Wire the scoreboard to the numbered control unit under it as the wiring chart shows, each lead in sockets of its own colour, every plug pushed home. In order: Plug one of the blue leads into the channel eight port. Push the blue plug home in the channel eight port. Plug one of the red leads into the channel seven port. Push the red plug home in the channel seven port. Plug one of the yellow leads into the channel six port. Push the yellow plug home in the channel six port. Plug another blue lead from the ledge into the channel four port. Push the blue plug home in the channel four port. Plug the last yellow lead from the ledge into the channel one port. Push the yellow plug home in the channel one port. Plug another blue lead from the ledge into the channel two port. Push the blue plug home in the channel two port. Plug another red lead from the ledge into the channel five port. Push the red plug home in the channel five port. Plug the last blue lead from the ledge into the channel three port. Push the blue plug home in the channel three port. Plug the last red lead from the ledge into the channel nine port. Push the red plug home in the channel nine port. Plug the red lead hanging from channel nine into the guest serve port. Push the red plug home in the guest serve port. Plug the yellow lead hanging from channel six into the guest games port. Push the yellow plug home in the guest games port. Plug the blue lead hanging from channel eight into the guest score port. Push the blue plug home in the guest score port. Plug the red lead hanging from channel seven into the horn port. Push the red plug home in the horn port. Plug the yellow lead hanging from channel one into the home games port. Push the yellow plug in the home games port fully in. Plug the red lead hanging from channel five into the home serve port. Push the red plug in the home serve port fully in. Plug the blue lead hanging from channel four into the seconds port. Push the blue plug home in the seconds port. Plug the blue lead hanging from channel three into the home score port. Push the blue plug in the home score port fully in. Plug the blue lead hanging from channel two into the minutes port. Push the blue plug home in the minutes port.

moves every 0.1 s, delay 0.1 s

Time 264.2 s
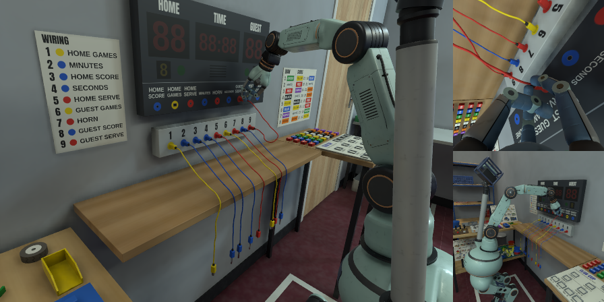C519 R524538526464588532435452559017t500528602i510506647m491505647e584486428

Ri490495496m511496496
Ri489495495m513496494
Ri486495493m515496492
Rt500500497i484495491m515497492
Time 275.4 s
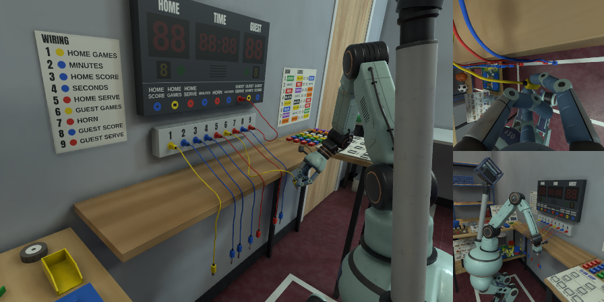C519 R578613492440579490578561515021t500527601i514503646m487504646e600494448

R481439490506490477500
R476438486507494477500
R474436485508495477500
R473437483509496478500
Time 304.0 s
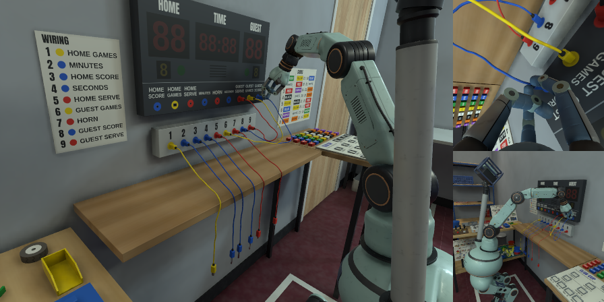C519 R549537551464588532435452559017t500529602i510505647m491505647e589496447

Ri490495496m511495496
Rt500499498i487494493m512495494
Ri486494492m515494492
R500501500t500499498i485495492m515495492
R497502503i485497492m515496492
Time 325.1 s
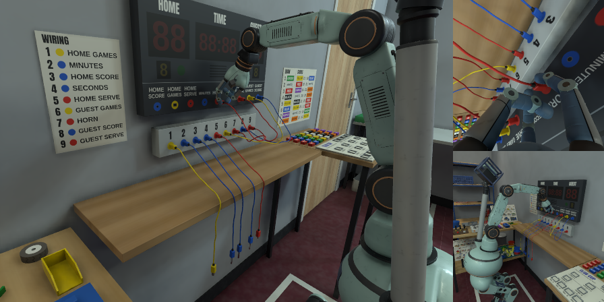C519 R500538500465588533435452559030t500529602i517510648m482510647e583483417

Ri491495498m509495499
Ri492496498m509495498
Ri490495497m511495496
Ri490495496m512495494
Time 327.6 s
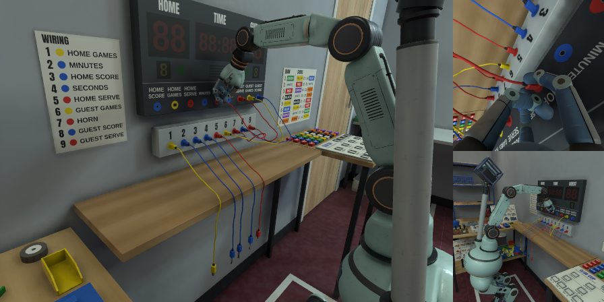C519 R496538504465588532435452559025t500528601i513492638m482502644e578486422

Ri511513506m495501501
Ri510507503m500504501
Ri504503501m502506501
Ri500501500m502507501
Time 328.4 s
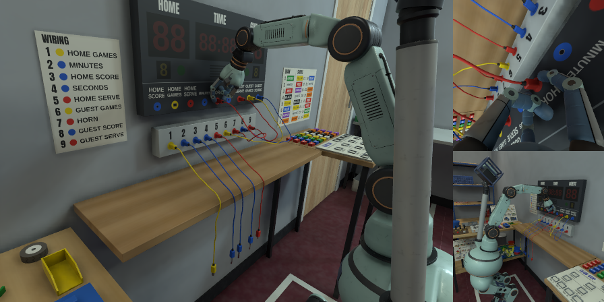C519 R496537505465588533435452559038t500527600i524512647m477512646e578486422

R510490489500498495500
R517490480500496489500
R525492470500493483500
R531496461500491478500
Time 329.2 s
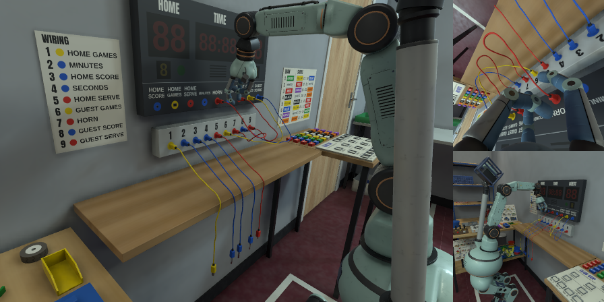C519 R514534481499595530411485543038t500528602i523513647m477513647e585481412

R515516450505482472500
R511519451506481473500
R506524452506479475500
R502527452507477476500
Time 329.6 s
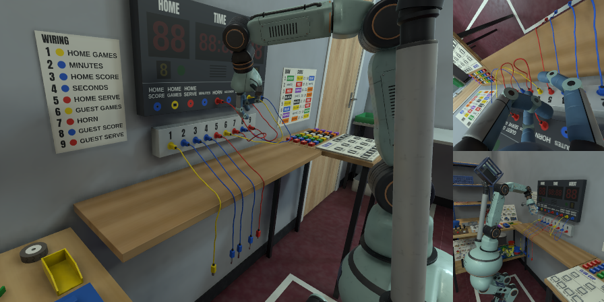C519 R522541459527587541404521518038t500529602i523513647m477513647e587479407

R499530452508476477500
R497532455507476479500
R495537457507475481500
R494539460507474482500
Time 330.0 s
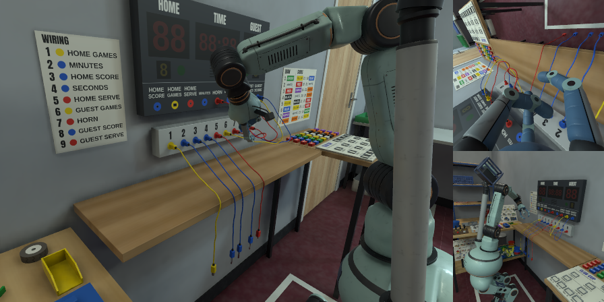C519 R522553440535570562416553488038t500528602i523513647m477513647e582480404

R493543461508472483500
R492544464507472485500
R491548466506472486500
R491551470506471487500
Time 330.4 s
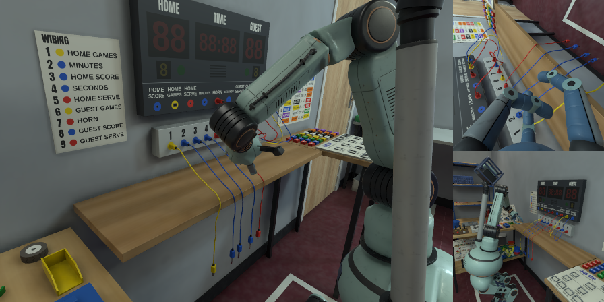C519 R519570424521554582442574466038t500528602i523513647m477513647e570484397

R491554473505470487500
R492557475504470488500
R492559478503470489500
R493560482502470490500
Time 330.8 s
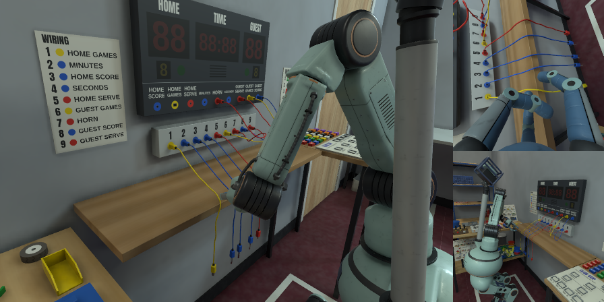C519 R514593412493545589476586455038t500528602i523513647m477513647e555492385

R494563485501470490500
R495563489501472491500
R496562493500473491500
R496561496499475492500
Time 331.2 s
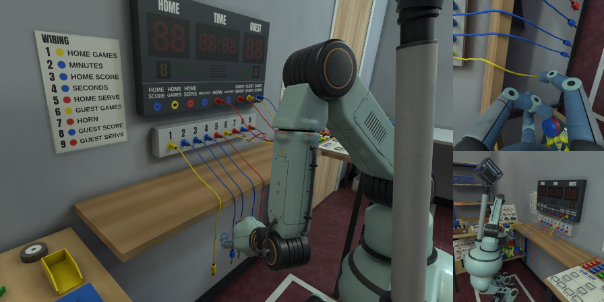C519 R510620406462545581510589455038t500528602i523513647m477513647e540508374

R494558501499480494500
R491554505499484495500
R489543508499490497500
R489534510499495499500
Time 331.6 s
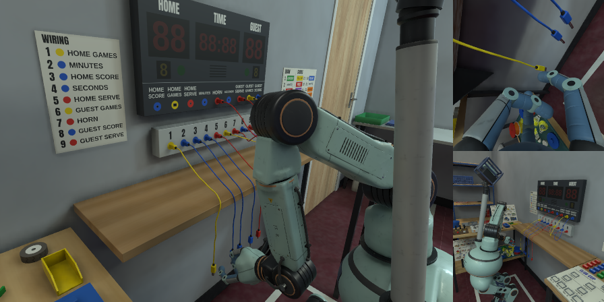C519 R508645405444550566532586462038t500529602i523513647m477513647e526529373

R492522509499498500500
R494513507
R496506504
R499502501
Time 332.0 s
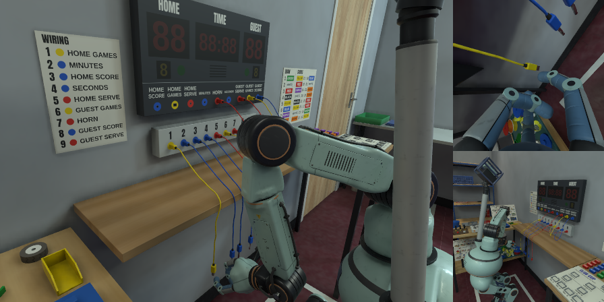C519 R504656408442551563535586462038t500528602i523513647m477513647e521540378

hold
hold
R500501504501496499500
R499502508501490499500
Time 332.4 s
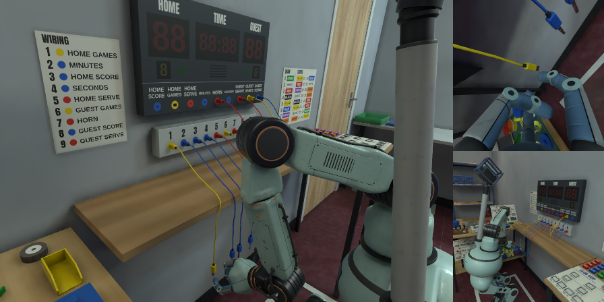C519 R504657409441551563535586463038t500529602i523513647m477513647e520541378

R499503513501484498500
R498505517502480498500
R496505517502481498500
R494503514501485499500
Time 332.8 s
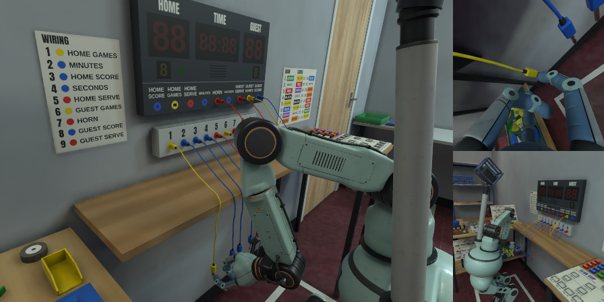C519 R503659414430553548546585474038t500528602i523513647m477513647e518544391

R491501511501492500500
R489501508500497500500
R490501505
R493500503500500500500
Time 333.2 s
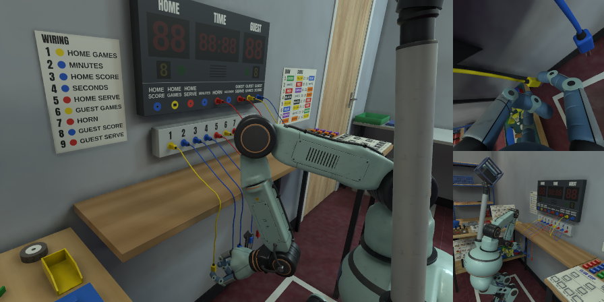C519 R498660418426553541549585480038t500528602i523513647m477513647e519545404

R497500502
hold
hold
hold
Ri493496501m507496501
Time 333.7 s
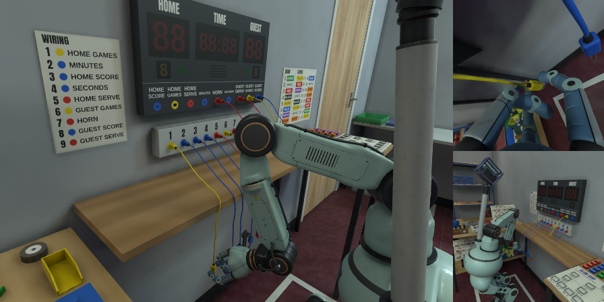C519 R497660419426553541549585480038t500529602i523513647m477513647e519544405

Ri490495498m510495498
Ri490494498m511494498
Ri489494496m512493496
Ri490494496m511494496
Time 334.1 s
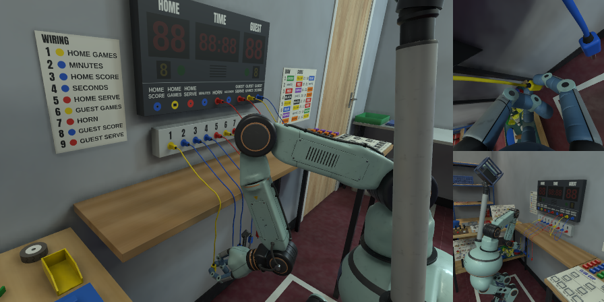C519 R497660419426553541549585480025t500528602i515508646m486508646e519544405

Ri489495496m512494495
Ri489497496m511497495
hold
Rm511500496
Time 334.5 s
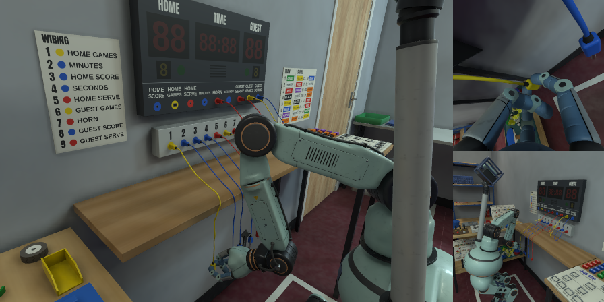C519 R497660419426553541549585480021t500528602i514505646m487503646e519544405

Rt500500499
Rt500499498
hold
R500499500
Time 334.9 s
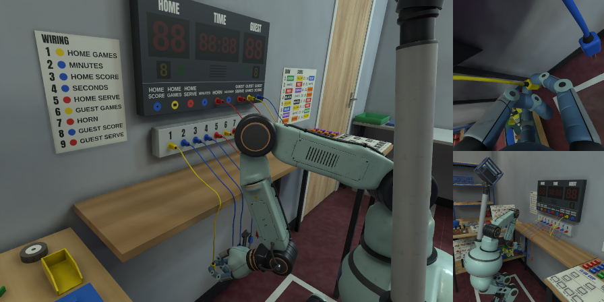C519 R497660419426553541549585480021t500528601i514505646m487504646e519544405

R502496498
R505492496
R508485494499503499500
R508477493497506498500
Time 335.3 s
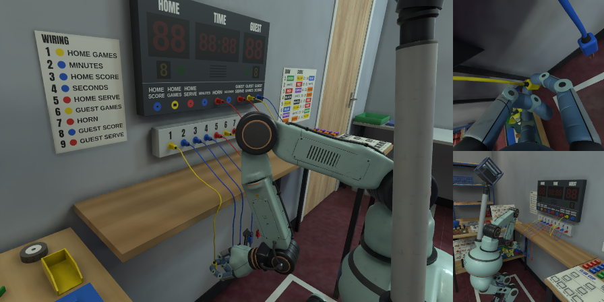C519 R499657418426553541549584479021t500527600i514505646m487504646e519542404

R507468491496510497500
R506461490494514496500
R504457491493518494500
R501456493492521492500
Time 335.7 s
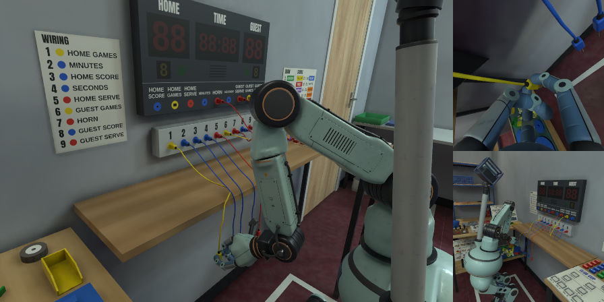C519 R502643414436560549548580465021t500527600i514505646m487504646e527524395

R499457493491522492500
R499459493490521493500
R499460493490521493500
R499459494490521493500
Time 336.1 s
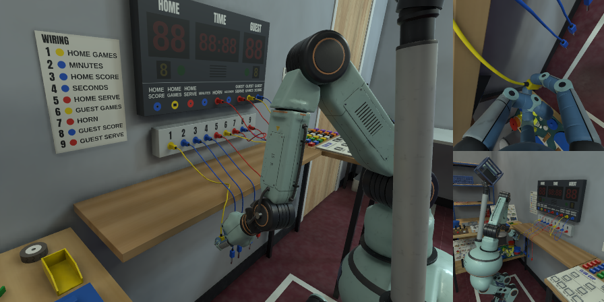C519 R503625411459572556541569441021t500527600i514505646m487504646e546499393

R499459494489521493500
R499459494488521494500
R499455494487524495500
R498452495486525496500
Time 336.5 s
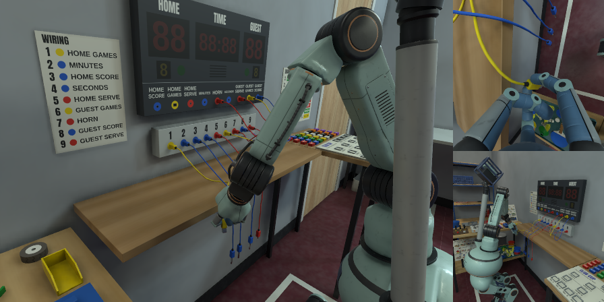C519 R503608408483583552524555420021t500527600i514505646m487504646e562488396

R496448497483526497500
R494445499481526499500
R492443502480526500500
R489443504479525502500
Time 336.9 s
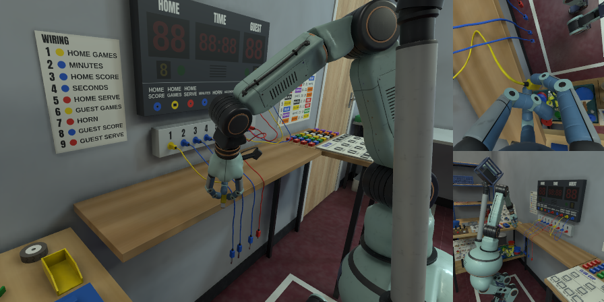C519 R501585406501595532491532406021t500527600i514505646m487504646e574483401

R487443506478525504500
R487443506478525506500
R487443506480525509500
R487444506481524511500
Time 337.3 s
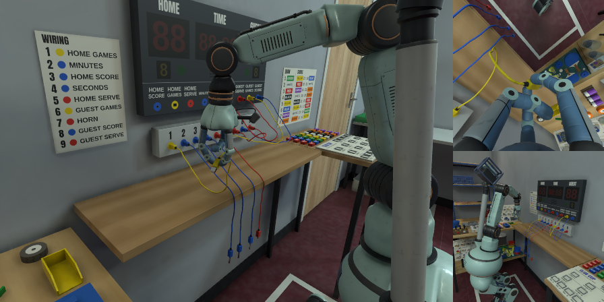C519 R496561407499600500455500411021t500527600i514505646m487504646e581481405

R487447507482525512500
R488454509484525512500
R488463513488527512500
R489475517492528510500
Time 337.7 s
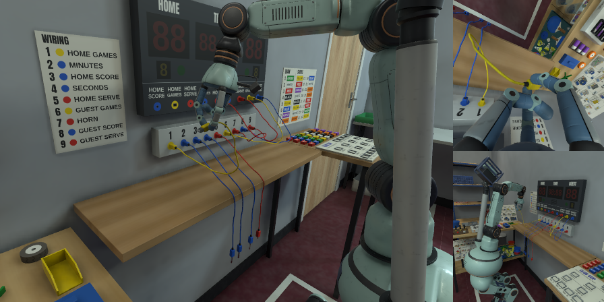C519 R489539410476595481428470438021t500527600i514505646m487504646e589479406

R490487523495530508500
R490497529497531506500
R489504532499532504500
R489507533500533503500
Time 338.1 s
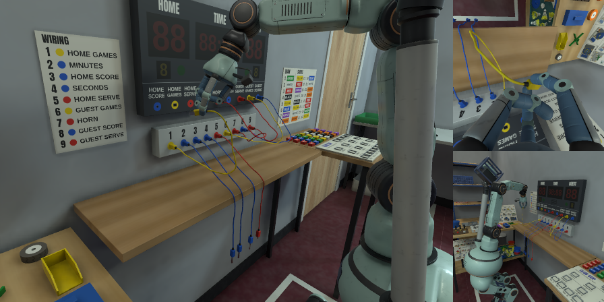C519 R485534422459591489412458478021t500527600i514505646m487504646e594478405

R488507535500533502500
R486506538501534502500
R482504540501533502500
R479502542501533502500
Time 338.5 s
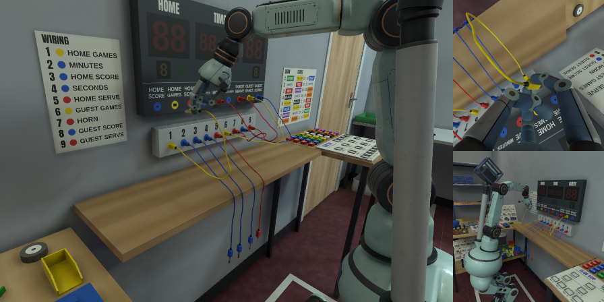C519 R479537438457590511413456522021t500527600i514505646m487504646e591478406

R478501541501529501500
R478500537501523500500
R480500530501517500500
R483502523501511500500
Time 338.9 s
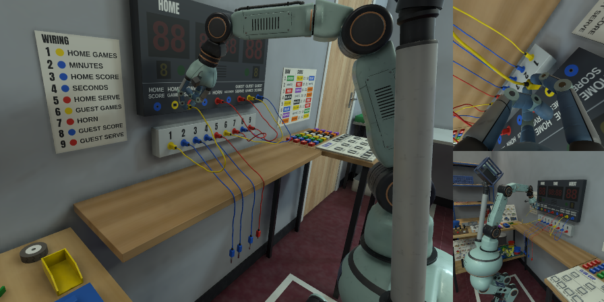C519 R470537455464589526429455554021t500527600i514505646m487504646e577483410

R489502514501506500500
R494502508
hold
R499501500
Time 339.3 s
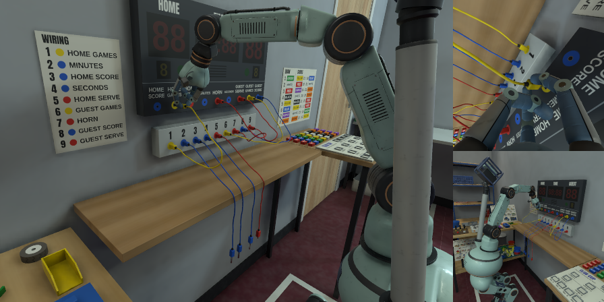C519 R466537461466589529433455559021t500527600i514505646m487504646e569487413

hold
hold
hold
hold
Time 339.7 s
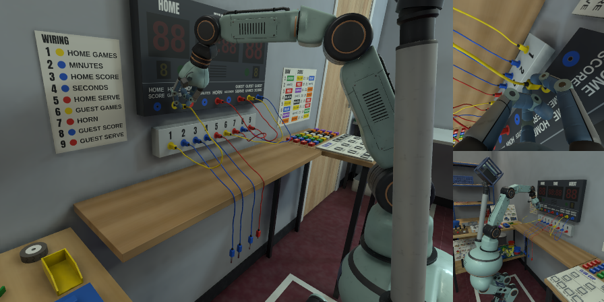C519 R466538461466589530433455559021t500527600i514505646m487504646e569487413

hold
R498501501502502505500
R496502502504503508500
R497501503503502506500
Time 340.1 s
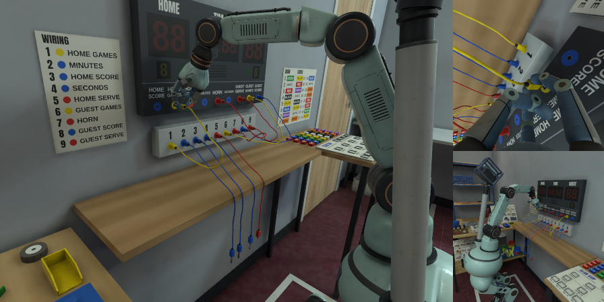C519 R465538461463587532436451559021t500527600i514505646m487504646e570486413

R497500503
R496500504
R496500503
R497500503
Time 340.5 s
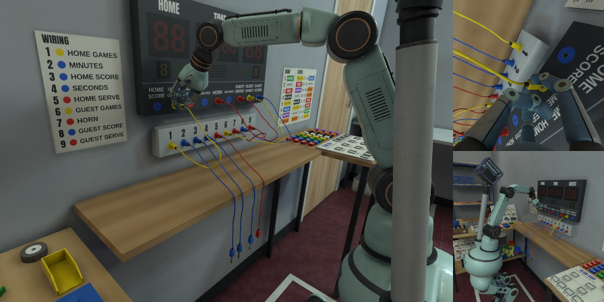C519 R464538463460585534438448559021t500527600i514505646m487504646e571486412

R498500502
R498500502
hold
hold
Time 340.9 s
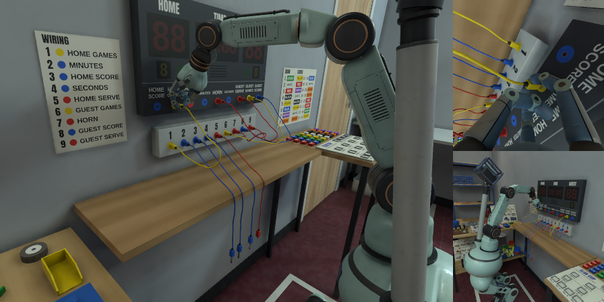C519 R463538463460585534438448559020t500527600i514504646m488504646e570486413

hold
R496499503
R493498506
hold
hold
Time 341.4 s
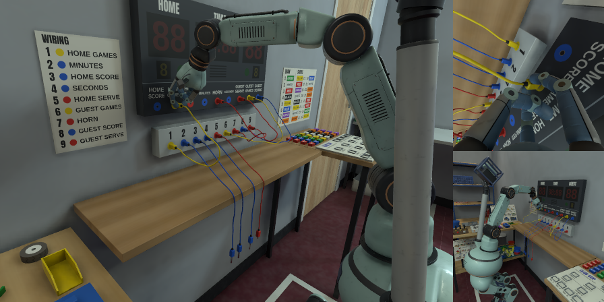C519 R462538464460585534438448559020t500527600i514502645m488502646e568487413

hold
hold
hold
hold
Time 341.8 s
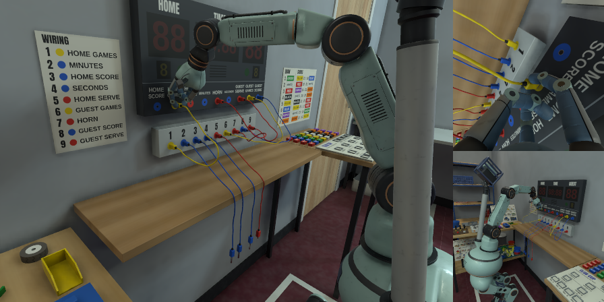C519 R462537465460585534438448559020t500527600i514501645m488501645e568487414

hold
Ri506504499m494504499
hold
Rt500501501i506504499m494504499
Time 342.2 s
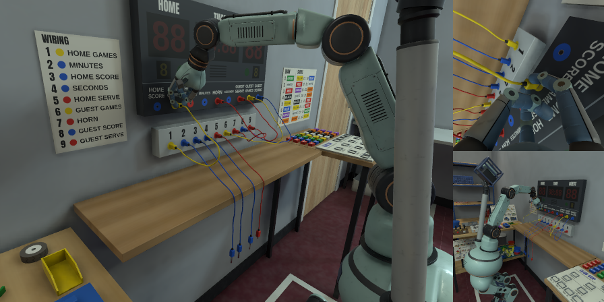C519 R462537465460585534438448559021t500527600i514502645m487501645e568487414

Rt500501502i507505499m493505499
Ri507507501m492508501
R500500500t500500498i504507502m495507502
Ri501505503m498505503
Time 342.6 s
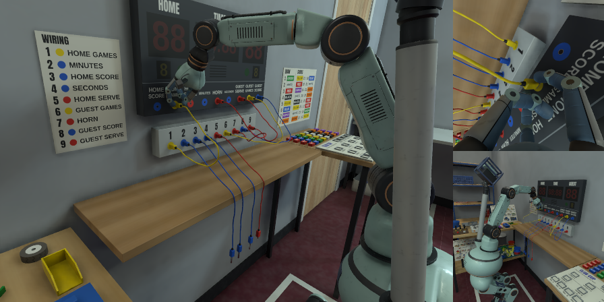C519 R461538465460585534438447559034t500528602i522508644m479508644e568488414

Rt500499498
hold
Rm501501500
Rt500500501
hold
R501500499t500501502
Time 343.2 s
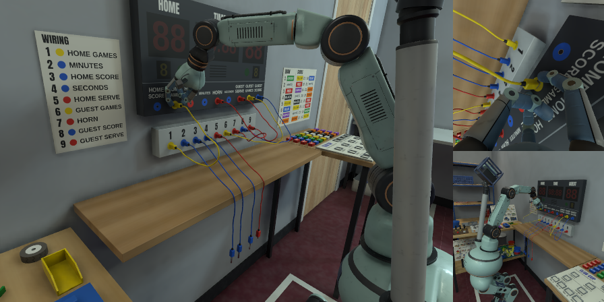C519 R461538465460585534438447559038t500528600i523513647m477513647e568488414

R504500496500500499500t500501502
R507499493499500497500
R509499492499499496500t500500501
R508500492499499496500
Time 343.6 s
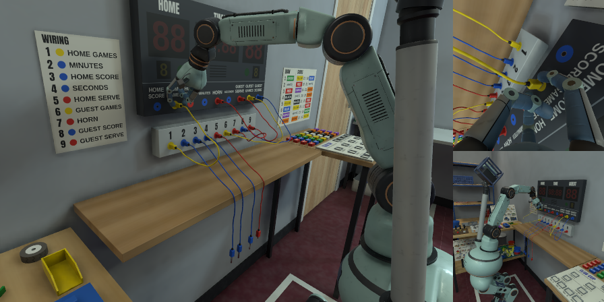C519 R463537463462586533437450559038t500529602i523513647m477513646e569487413

R505501495
hold
R500500500
hold
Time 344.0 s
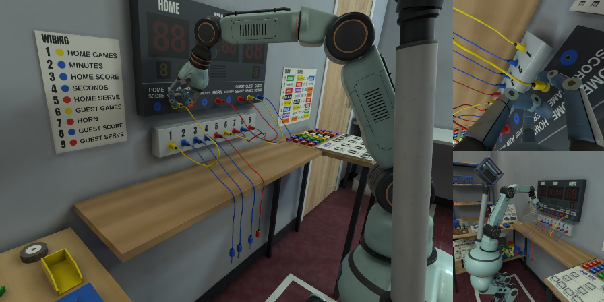C519 R465538461464588533435452559038t500528603i523513647m477513646e570486412

Ri492496500m507496501
Ri493497501m506496501
Ri493497501m506496501
Ri493496501m507496500
Ri492495499m508495499
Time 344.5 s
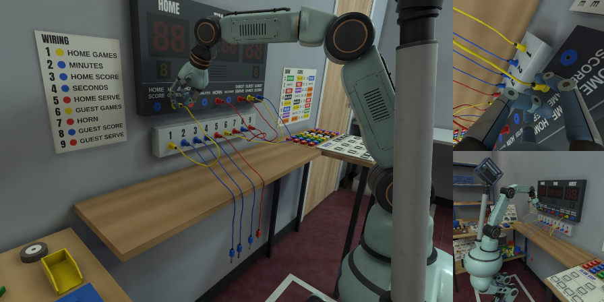C519 R465538461464588533435452559030t500528602i517510648m483510648e570486413

Ri491494498m509495498
Ri491495497m509495498
Ri489495496m510495497
Ri488495495m512495496
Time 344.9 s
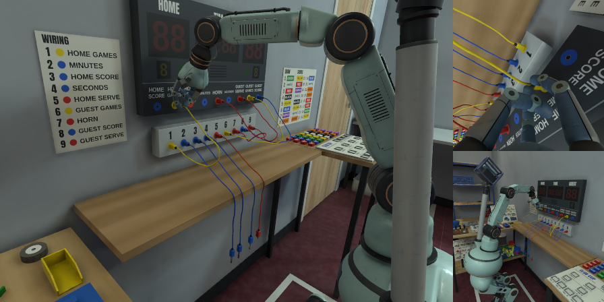C519 R465538461464588533435452559019t500528602i511505648m489505648e570487413

Rm512496495
Rt500500498i489498496m511497495
Rt500499497i490498496
Rm512498494
